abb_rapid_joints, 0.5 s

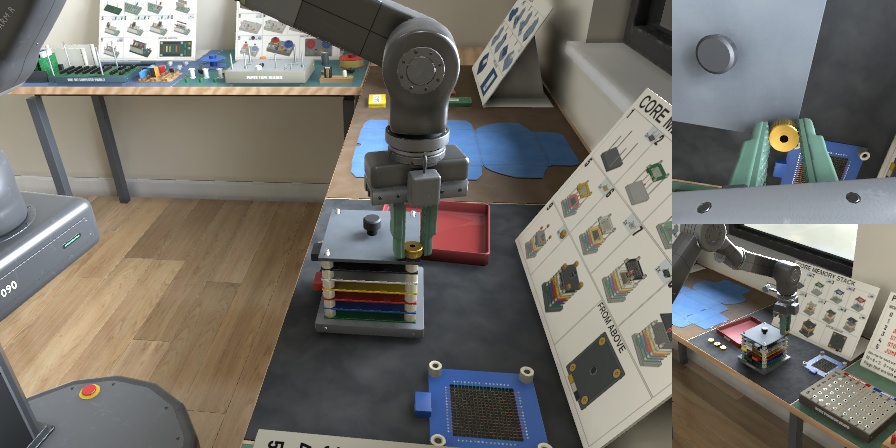R joints -10 59 55 0 66 76, 712 46 880, 0 0 -100, 91 41 0, 23. Torso joints 453. Base. Camera 789 -516 1241, -26 83 -50, 96 27 -4
MoveAbsJ [-9.7,58.9,55.5,0.1,65.8,75.7], vmax, fine, tool0;
g_MoveTo 23.3;
Set_torso [453.5];
Set_base [0.0,0.0,0.0];

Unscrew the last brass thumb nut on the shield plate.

MoveAbsJ [-9.7,58.9,55.4,0.2,65.5,7.3], vmax, fine, tool0;
g_MoveTo 14.3;
Set_base [0.1,0.0,0.0];
